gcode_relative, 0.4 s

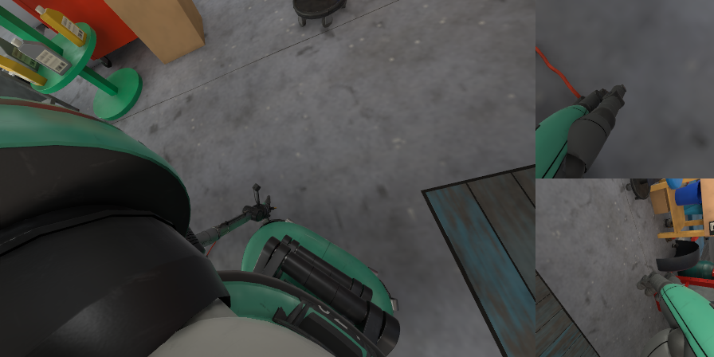R 458 -381 999, 22 -56 -80, 67 68 -30, 96, tips 15 -36 106, 21 130 107, 4 130 108, -13 131 104, -30 124 85. L 260 254 114, 48 -59 -65, 19 -65 73, 30, tips 56 -104 74, 27 -143 97, 5 -154 101, -19 -144 99, -40 -123 85. Base. Head 35 50. Camera 254 44 980, 10 37 -92, 50 -82 -28

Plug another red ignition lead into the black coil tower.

T2 G91 G1 X-4.6 Y23.3 Z46.1 A0.0 B0.0 C0.0 S28.3
T2 M100 (middle) 0.0 0.2 0.9
T2 M100 (ring) 1.3 -1.4 -2.6
